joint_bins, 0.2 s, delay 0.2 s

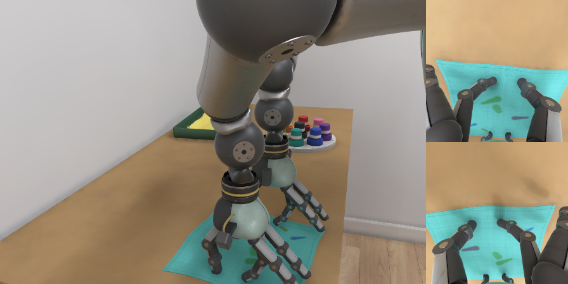R joints 90 -13 -115 91 -65 0 12, 371 123 18, -1 0 -100, -100 -4 1, 37, tips 0 -47 145, 23 102 129, 0 7 146, -23 102 129. L joints 94 64 -124 125 -64 -15 -31, 364 316 17, 0 0 -100, 100 3 0, 37, tips 0 47 145, 23 -103 129, 0 -8 146, -23 -103 129. Torso joints 765. Base. Camera 151 817 443, 43 -84 -33, -89 -45 -4

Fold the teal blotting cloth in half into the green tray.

128 128 128 128 128 128 128 76 128 128 128 128 128 128 128 128 128 128 128 128 128 128 128 128 128 128 128 13 128 128 128 128 128 128 128 128 128 128 128 128 128 128 128 128
